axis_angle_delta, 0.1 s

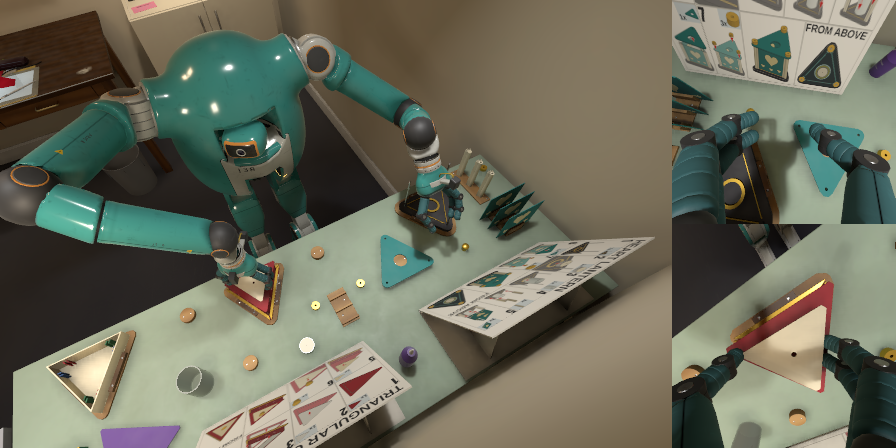R 406 -167 73, -3 -1 -100, 50 86 -2, 85, tips 0 -53 145, 12 49 147, -12 48 147. L 537 336 155, 58 5 -81, 9 -100 1, 56, tips 0 37 146, 12 -36 147, -12 -36 147. Base. Camera 831 -95 886, -49 22 -85, 48 88 -5

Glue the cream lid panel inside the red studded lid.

right position: 0.0 0.0 -0.2; rotation: -0.34 0.94 0.03 0.4; gripper: 7.0; thumb: 0.0 0.4 0.1; index: 0.0 -0.3 0.0; middle: 0.0 -0.4 0.0
left position: 0.0 0.0 0.0; gripper: 5.6; thumb: 0.0 0.0 0.0; index: 0.0 0.0 0.0; middle: 0.0 0.0 0.0
base: 0.0 0.0 0.0
